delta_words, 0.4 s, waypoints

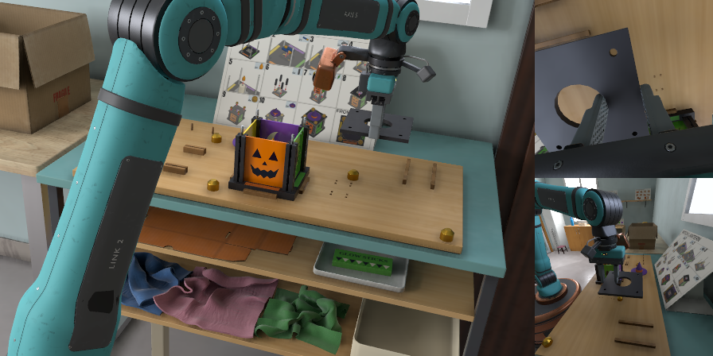R 253 456 1190, 1 100 -1, -28 -1 -96, 39. Camera 607, 3 44 90, 100 -7 0

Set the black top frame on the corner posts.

R left 171 up 53 near 38 tipaway 0 close 10
